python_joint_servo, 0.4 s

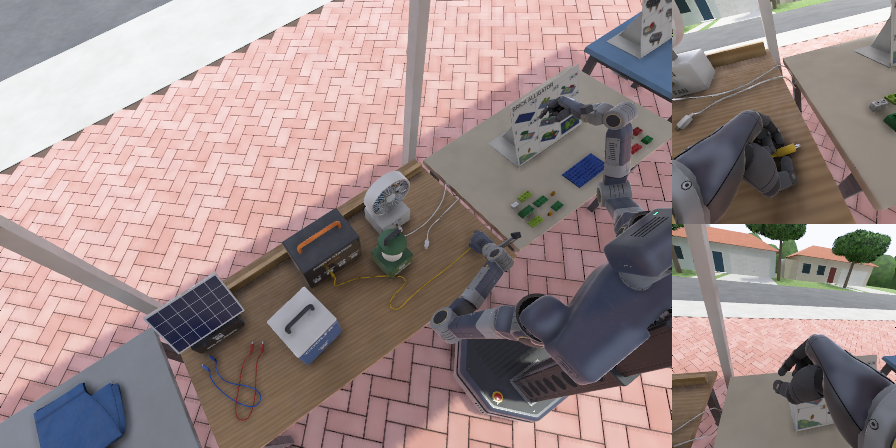R joints 49 66 -20 92 47 -90 34, 580 -367 369, 43 40 -80, 87 -43 25, 0, tips 15 35 125, 16 58 125, 6 43 74, -10 40 66, -22 39 60. L joints 35 39 -103 104 3 -64 95, 422 -54 -4, 4 -45 -89, -100 -7 0, 10, tips 18 -29 106, 18 -65 107, 6 -43 74, -10 -40 66, -21 -39 59. Torso joints 552. Base. Camera 92 682 1426, 47 -17 -87, -53 -84 -13
right.servo_j([0.851, 1.147, -0.355, 1.605, 0.820, -1.569, 0.593])
right.gripper.move(0.000)
right.move_thumb(0.015, 0.035, 0.125)
right.move_index(0.016, 0.058, 0.125)
right.move_middle(0.006, 0.043, 0.074)
right.move_ring(-0.010, 0.040, 0.066)
right.move_little(-0.022, 0.039, 0.060)
left.servo_j([0.603, 0.688, -1.794, 1.814, 0.053, -1.112, 1.658])
left.gripper.move(0.010)
left.move_thumb(0.018, -0.029, 0.106)
left.move_index(0.018, -0.065, 0.107)
left.move_middle(0.006, -0.043, 0.074)
left.move_ring(-0.010, -0.040, 0.066)
left.move_little(-0.021, -0.039, 0.059)
torso.move(0.552)
base.move(0.000, 0.000, 0.000)

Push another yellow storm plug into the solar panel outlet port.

right.servo_j([0.850, 1.148, -0.355, 1.602, 0.820, -1.569, 0.594])
right.gripper.move(0.001)
right.move_little(-0.021, 0.039, 0.060)
left.servo_j([0.602, 0.686, -1.797, 1.806, 0.054, -1.111, 1.658])
left.gripper.move(0.003)
left.move_thumb(0.017, -0.033, 0.106)
left.move_index(0.018, -0.058, 0.108)
left.move_little(-0.021, -0.040, 0.059)
